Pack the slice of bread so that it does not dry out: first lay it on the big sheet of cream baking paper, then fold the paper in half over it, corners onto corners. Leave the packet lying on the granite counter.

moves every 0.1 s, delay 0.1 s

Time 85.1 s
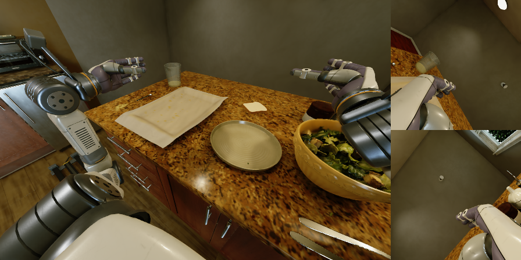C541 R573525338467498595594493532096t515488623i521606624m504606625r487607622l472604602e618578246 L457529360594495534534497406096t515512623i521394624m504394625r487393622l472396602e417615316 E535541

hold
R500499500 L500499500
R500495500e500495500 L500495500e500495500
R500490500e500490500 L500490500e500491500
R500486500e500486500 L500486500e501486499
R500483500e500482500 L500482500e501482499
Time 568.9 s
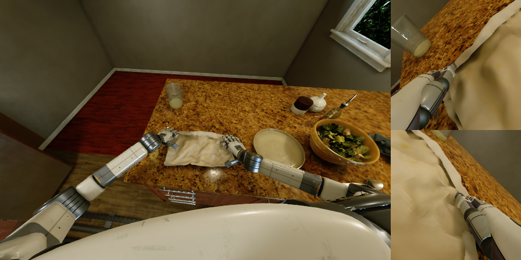C553 R550679342496598519478481596029t555604574i527644597m504653602r482645597l460623585e619605263 L460668350501600502479502402029t555396574i527359600m504347602r483358602l460377585e398617264 E491553

Rm500494507 L492477496499496500500i500497496
L491478494498496500500i500497496
L491478492498497501500
Rm500494507 L489477489498496501500
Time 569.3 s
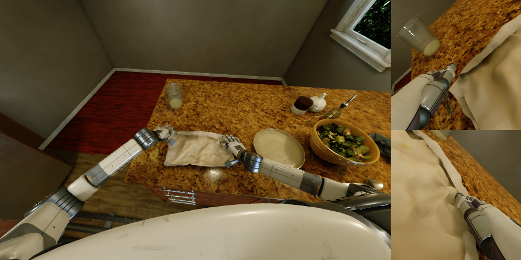C553 R550679342496598519478481596029t555604574i527644597m504653602r482645597l460623585e619605263 L457658347500600500484500401028t555396574i526360601m504347602r483358601l460377585e394614263 E491553

L488477487498496500500
L488479486498496500500
L489481487498497500500
L493487490498498500500
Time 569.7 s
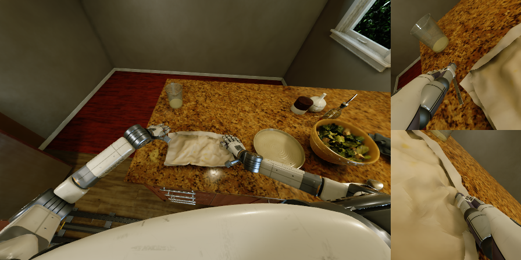C553 R550679342496598519478481596029t555604574i527644597m504653602r482645597l460623585e619605263 L452648342500600498490498401028t555396574i526360601m504347602r483358601l460377585e389612260 E491553

L497494496
hold
L500501501
hold
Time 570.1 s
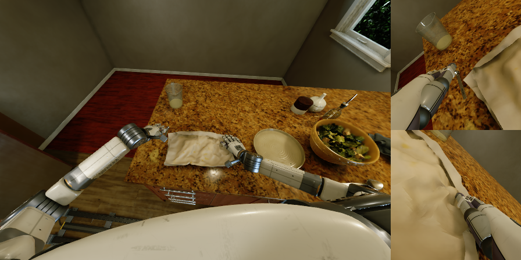C553 R550679342496598519478481596029t555604574i527644597m504653602r482645597l460623585e619605263 L450646340500600497491497400028t555396574i526360601m504347602r483358601l460377585e388611260 E491553

hold
R501498500
R501493499497500499500
R501490499497500499500
R500487500497500500500m499498502
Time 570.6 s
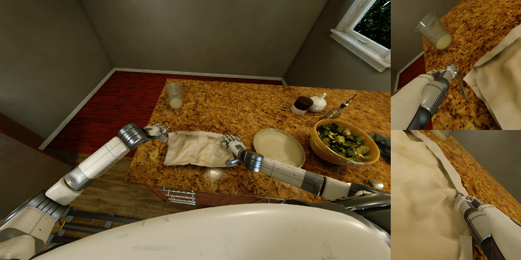C553 R550676341496599517478483596027t555604574i527644597m504649607r482645597l460623585e620603263 L450646339500600497491497400028t555396574i526360601m504347602r483358601l460377585e388611260 E491553

R502482502496502500500m500502498
R504477502494503499500m500505495
R505474502493503498500m500505495
R506474503493504498500
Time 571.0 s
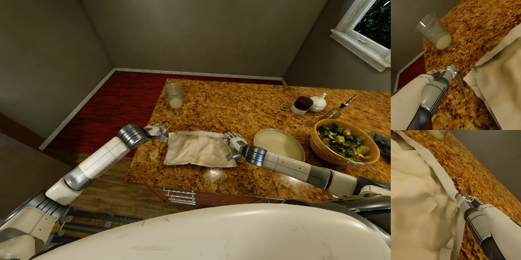C553 R552667341498600509481490598029t555604574i527644597m504653603r482645597l460623585e623597267 L450646340500600497491497400028t555396574i526360601m504347602r483358601l460377585e388611260 E491553

R507473505492505499500m500501498e506482515
R509472507490505499500m500502497
R512471511487506499500
R513470515484507499500m500501498 Lr500501500
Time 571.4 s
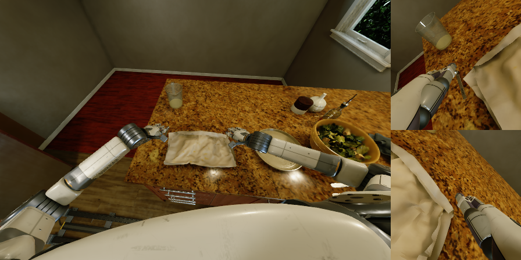C553 R556655344500600495489505599029t555604574i527644597m504652604r482645597l460623585e625590274 L450646340500600497491497400028t555396574i526359601m504347602r483358601l460377585e388611260 E491553

R514470516483507499500 Lr500497496
R513470515484506499500
R512473513486506499500 Li500501500
R511477511488505499500 Li500497496
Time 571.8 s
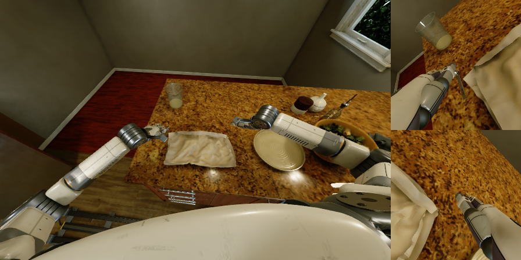C553 R561643349500596472499528596028t555604574i527644597m504650606r482645597l460623585e623587282 L450646339500600497491497400028t555396574i526360601m504347602r483358602l460377585e388611260 E491553

R506486507492503499500
R502495502
hold
hold
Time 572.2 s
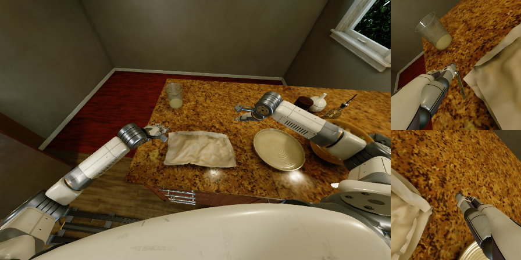C553 R563639351500594465502535594028t555604574i527644597m504650606r482645597l460623585e622587285 L450646339500600497491497400028t555396574i526359601m504347602r483358601l460377585e388611260 E491553

Li500501500
Li500497497
Lt502504503i497506506m500508507
Lt501515510i491535522m499542523r500522515l500508508
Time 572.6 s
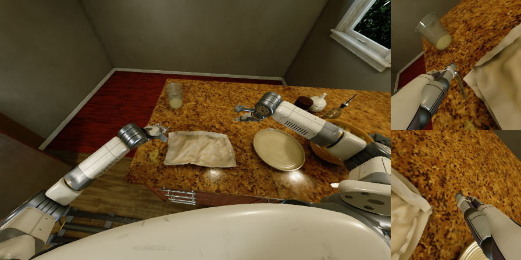C553 R563639351500594466502534594028t555604574i527644597m504650606r482645597l460623585e622587285 L450646339500600497491497400028t555397575i525360602m504349604r483358601l460377585e388611260 E491553

Lt493529513i490570527m500589510r503571516l505541520
Lt480540509i495578514m502594471r507597483l514575502
Lt469544496i500551501m503563453r506573452l516572468
Lt476530494r504530450l505542459
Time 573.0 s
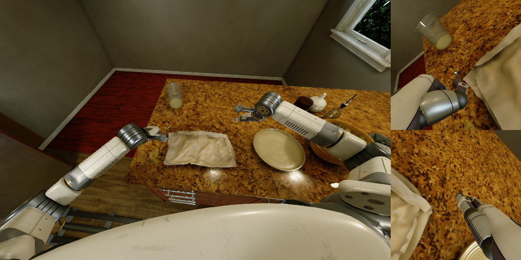C553 R563639351500594466502534594028t555604574i527644597m504650606r482645597l460623585e622587285 L450646339500600497491497400000t537437586i516442627m505452590r489455591l472452589e388611260 E491553

Lt486517497i500507499m501504488l504510474
Lt495507499i500504499m500501494l504500493
R499502500501500500500 L501500501t497504498i500505499l502499495
R496509495505497500500 L505503508503500500500m500500497
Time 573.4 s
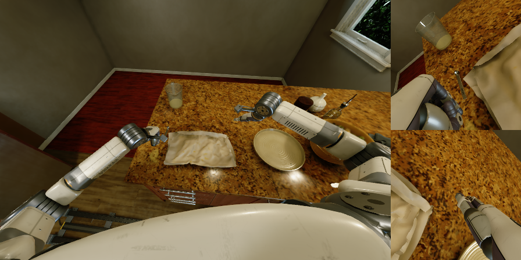C553 R563640351500594466502534594028t555604574i527644597m504650606r482645597l460623585e622587285 L450646340500600497491497400000t523455582i517450625m506456575r490460566l478462562e388611260 E491553

R492517490510494500500 L509506515506500500500
R489522486513493499500 L512508519508500500500e511506506
R488524485514492499500 L514508520508500499500e512506506
R487525484515491499500 L513508521508500499500e513507506
